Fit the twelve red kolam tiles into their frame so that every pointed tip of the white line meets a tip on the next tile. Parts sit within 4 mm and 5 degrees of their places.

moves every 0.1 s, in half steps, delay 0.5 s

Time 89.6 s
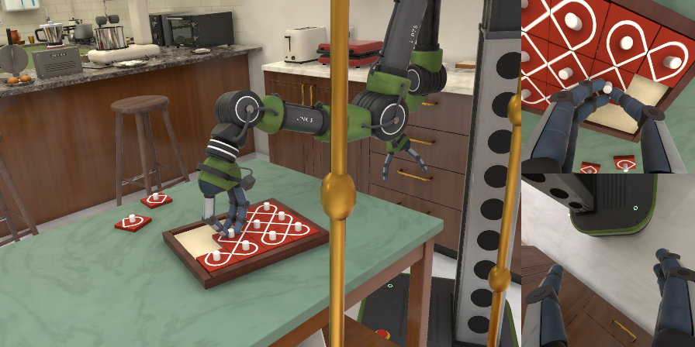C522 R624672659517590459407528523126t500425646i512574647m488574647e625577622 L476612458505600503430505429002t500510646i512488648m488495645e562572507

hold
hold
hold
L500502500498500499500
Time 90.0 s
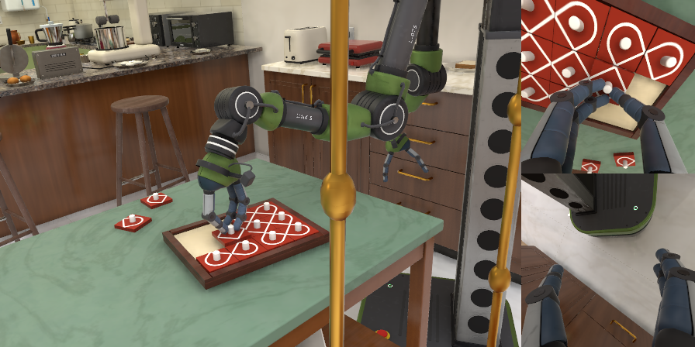C522 R624672659517590459407528523126t500425646i512574647m488574647e625577622 L477609458505600503430505429002t500510646i512488648m488495645e561572506

L498504501
L498510501
L500514500
L504514499
L506512500
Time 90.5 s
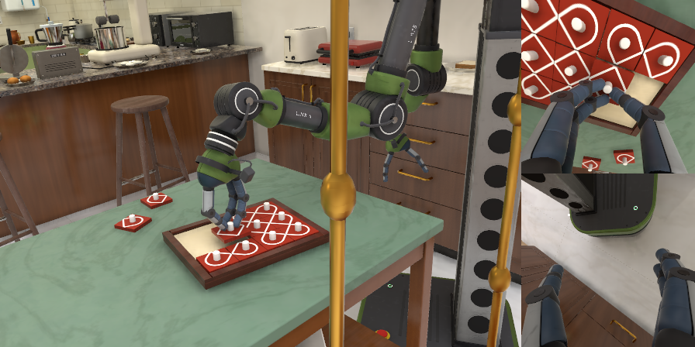C522 R624672659517590459407528523126t500425646i512574647m488574647e625577622 L477608458505600503430505429002t500510646i512488648m488495645e561572506

L506508500
L504506499
hold
hold
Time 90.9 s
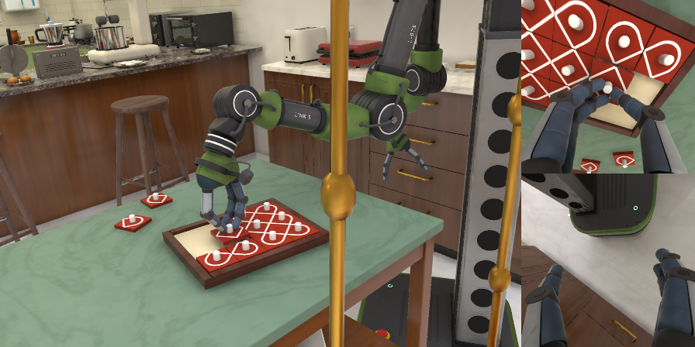C522 R624672659517590459407528523126t500425646i512574647m488574647e625577622 L476609458505600502430505429002t500510646i512488648m488495645e561572506

hold
L502500501
hold
hold
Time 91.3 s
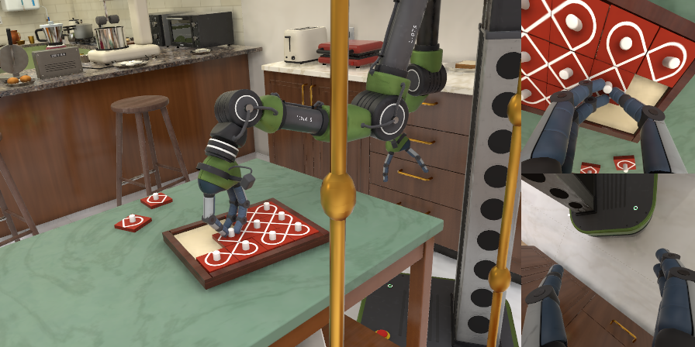C522 R624672659517590459407528523126t500425646i512574647m488574647e625577622 L477612458505600502430505429002t500510646i512488648m488495645e562572507

L502494501
L502486501
L502478499
L502474499
L502480499
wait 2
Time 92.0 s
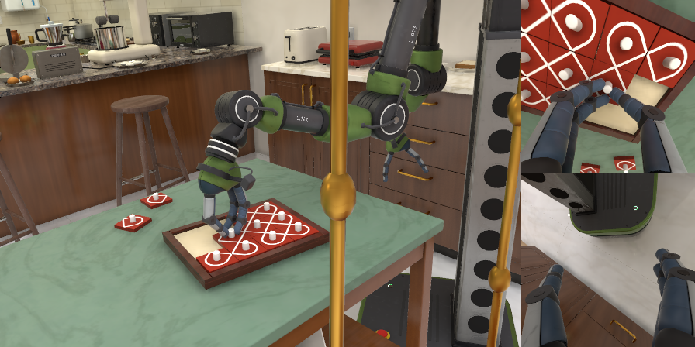C522 R624672659517590459407528523126t500425646i512574647m488574647e625577622 L477612458505600502430505429002t500510646i512488648m488495645e562572507

hold
L498500501
L495504503
L497510503
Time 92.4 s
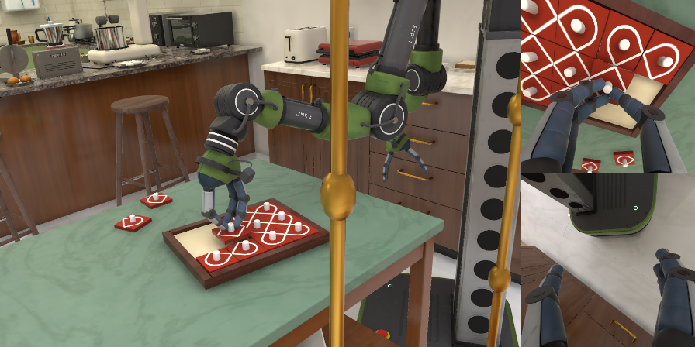C522 R624672659517590459407528523126t500425646i512574647m488574647e625577622 L477608457505600502430505429002t500510646i512488648m488495645e561572506

L499514502
L504514501
L506512500
L506508500
L504506499
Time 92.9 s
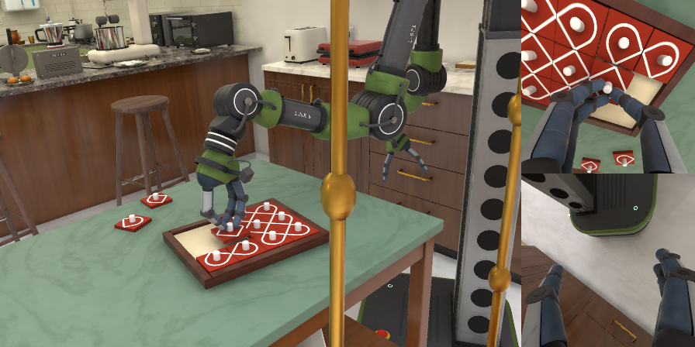C522 R624672659517590459407528523126t500425646i512574647m488574647e625577622 L476608458505600502430505429002t500510646i512488648m488495645e561572506

hold
hold
hold
Lt500497499i500507497
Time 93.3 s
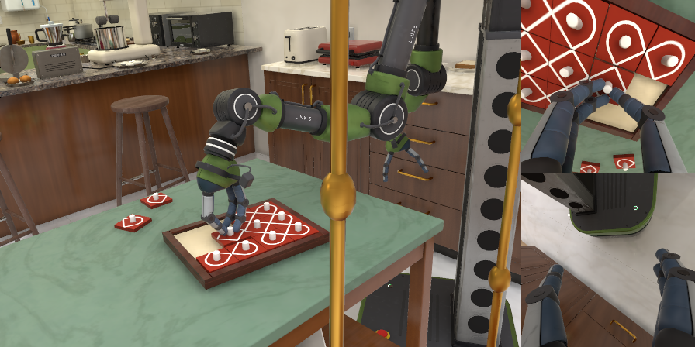C522 R624672659517590459407528523126t500425646i512574647m488574647e625577622 L476611458505600502430505429002t500510646i512488648m488495645e562572507

Lt500499500i500502499
Lt500501500i500499500m500499500
Lt500502500i500498500m500497500
Lt500504500i500497500m500496500
Lt500505500i500496500m500495501
Lt500511499i500492499m500489501
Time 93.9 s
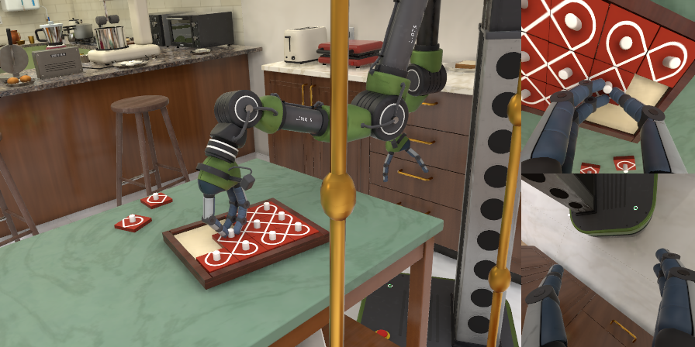C522 R624672659517590459407528523126t500425646i512574647m488574647e625577622 L476612458505600502430505429002t500510646i512488648m488495645e562572507

Lt500511499i500495499m500489501
Lt500507499i500498499
Lt500501500
L502496501t500498500
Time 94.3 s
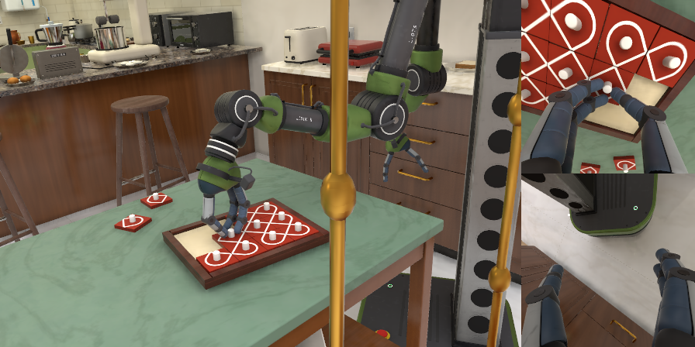C522 R624672659517590459407528523126t500425646i512574647m488574647e625577622 L476612458505600502430505429007t500513646i512485648m488492645e562572507

L499480502m500499500
L492464506
L465460521499506502500
L434468539499512502500
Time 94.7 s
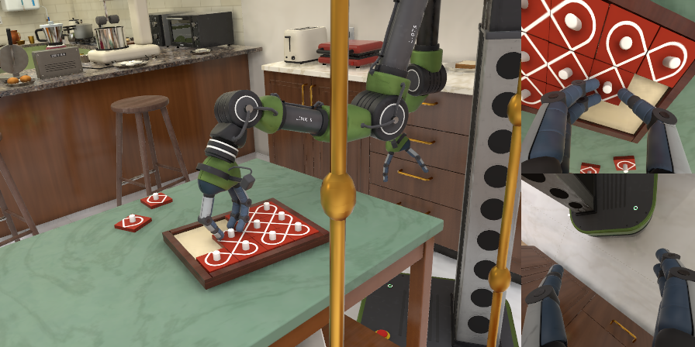C522 R624672659517590459407528523126t500425646i512574647m488574647e625577622 L476612458505600502430505429025t500523645i512479647m488482646e562572507

L407480554499516502500
L390488562499518502500
L385494565499518504500
L385498567501520504500
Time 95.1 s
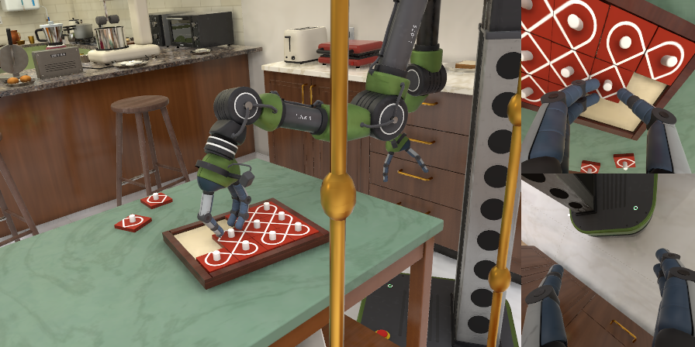C522 R624672659517590459407528523126t500425646i512574647m488574647e625577622 L476609458505600502430505429024t500521645i512480647m488481646e561572507

L385498567500520506500
L385498567501520504500
L387498567499518504500
L387498565499518504500
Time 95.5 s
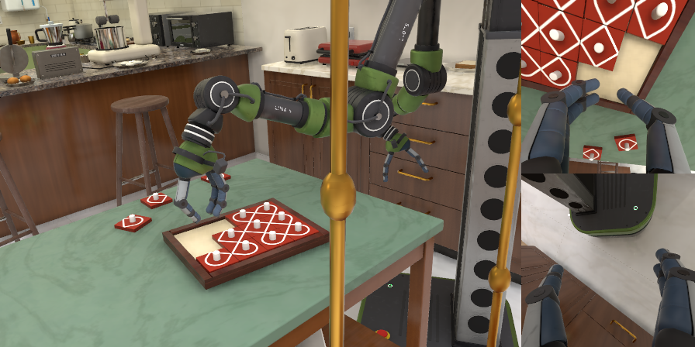C522 R624672659517590459407528523126t500425646i512574647m488574647e625577622 L462605465504600501425504434024t500521645i512480647m488480646e552569506

L395506561498518506500
L405516554500516506500
L434528539501512504500
L462534522
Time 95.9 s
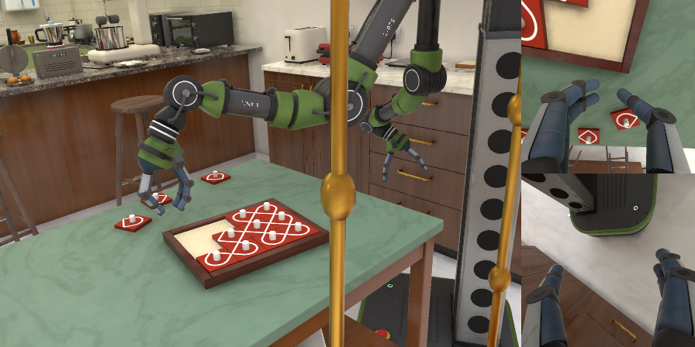C522 R624672659517590459407528523126t500425646i512574647m488574647e625577622 L442605476503600500418502443024t500521645i512480647m488480646e538562507

L487526509
hold
hold
hold
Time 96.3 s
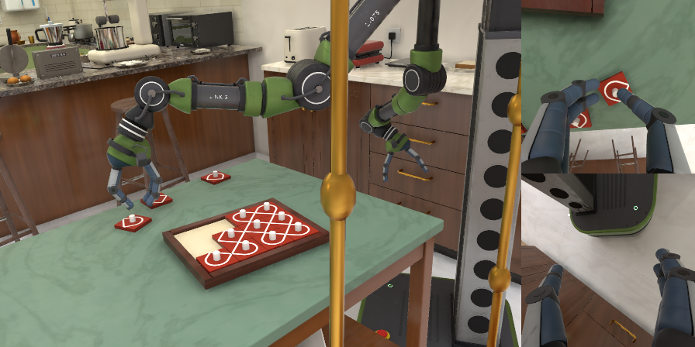C522 R624672659517590459407528523126t500425646i512574647m488574647e625577622 L424607487501600500412501452024t500521645i512480647m488480646e524551509

hold
L502512501t500496500i500506499m500504500
L501526502
L503528503t500496500i500505500m500504500
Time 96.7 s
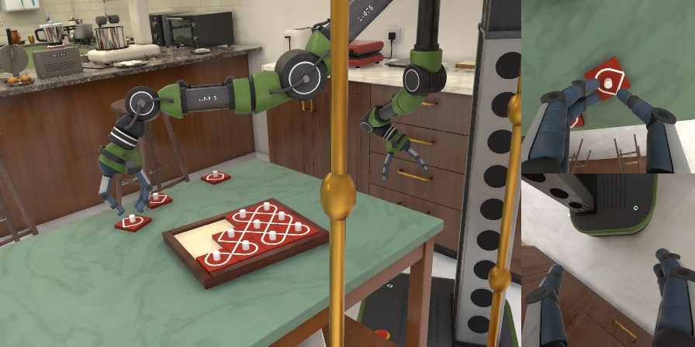C522 R624672659517590459407528523126t500425646i512574647m488574647e625577622 L419611490500600500411500455024t500521645i512480647m488480646e520547510

L501520502t500496500i500504500m500504500
Lt500496500i500504500m500504500
Lt500496500i500505500m500504500
Lt500496500i500505500m500504500
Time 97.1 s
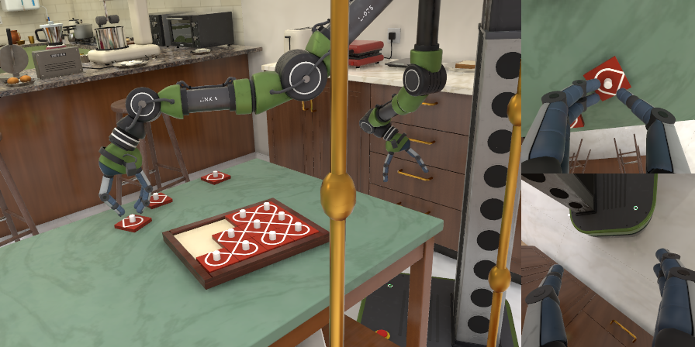C522 R624672659517590459407528523126t500425646i512574647m488574647e625577622 L419613490500600500411500455018t500519645i512483646m488483646e519547510

Lt500496500i500499500m500504500
Lt500501500m500504500
Lm500504500
Lm500504500
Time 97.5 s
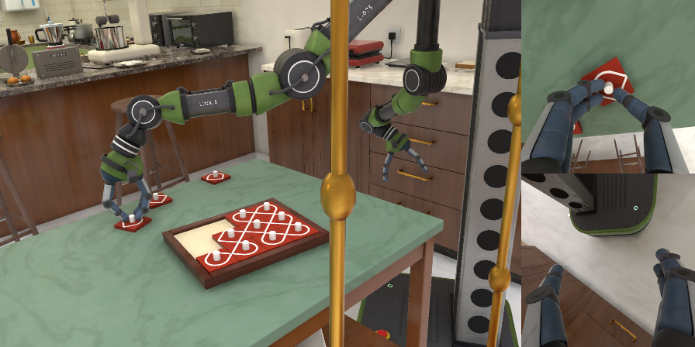C522 R624672659517590459407528523126t500425646i512574647m488574647e625577622 L418616490500600500411500455011t500515645i512487646m488487646e519546510

L504496499t500499500i500501500m500499500
L504478499t500496499i500503499m500501499
L507456498500498500500t500495499i500504499m500502499
L524432490499486502500
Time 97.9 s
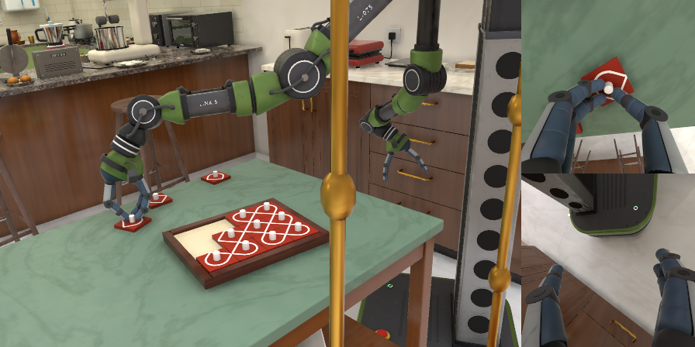C522 R624672659517590459407528523126t500425646i512574647m488574647e625577622 L418616490500600500411500455007t500513645i512487647m488492646e519546510

L550422479500470500500t500497499i500505499
L585438466500450500500t500497499m500501500
L610460457500434500500m500501500
L627482451500422500500i500505498
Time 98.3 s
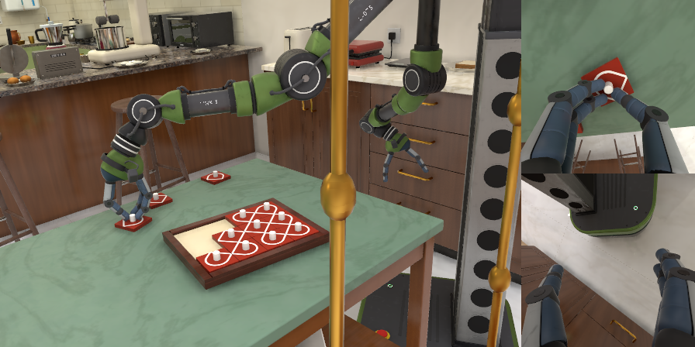C522 R624672659517590459407528523126t500425646i512574647m488574647e625577622 L419615490500600500411500455005t500512645i512487647m488493646e519547510

L632492447501418498500t500496499
L633498445501418498500
L630500446501418498500
L625508449499422498500
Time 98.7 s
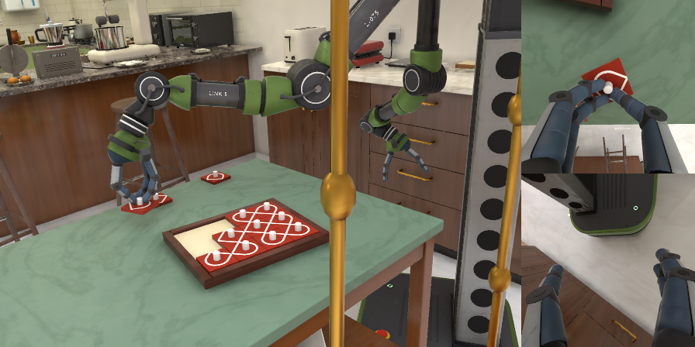C522 R624672659517590459407528523126t500425646i512574647m488574647e625577622 L427604486499600500421499439003t500511645i512488647m488495645e526553510

L613516454499430498500
L583528466499448498500
L552534478501468498500
L524526488501484498500
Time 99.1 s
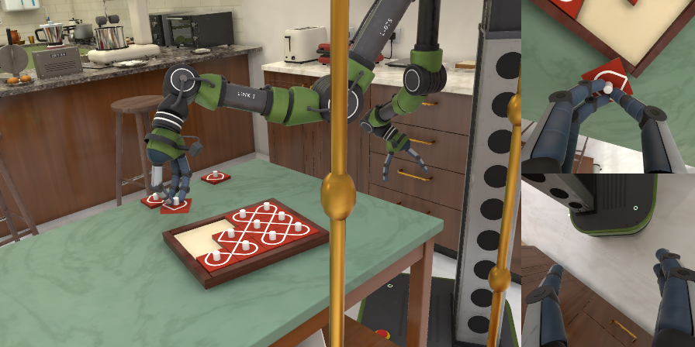C522 R624672659517590459407528523126t500425646i512574647m488574647e625577622 L449602478499600500456500410002t500511645i512488647m488496645e539563510

hold
L504504499
hold
hold
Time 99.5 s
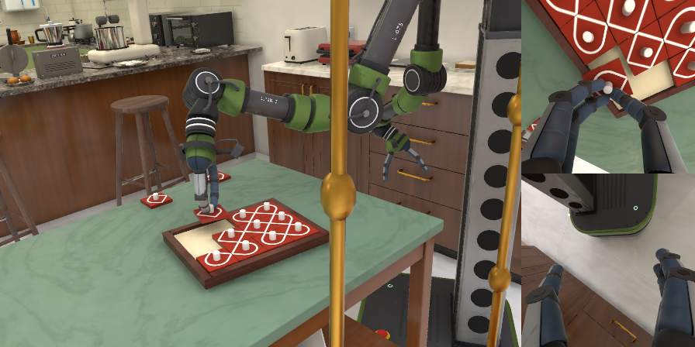C522 R624672659517590459407528523126t500425646i512574647m488574647e625577622 L466605471499600500493500400002t500511645i512487647m488496645e549568510

L502502501502494501500
L502506499504490499500
L502510499
L502514499
L504514501502498501500
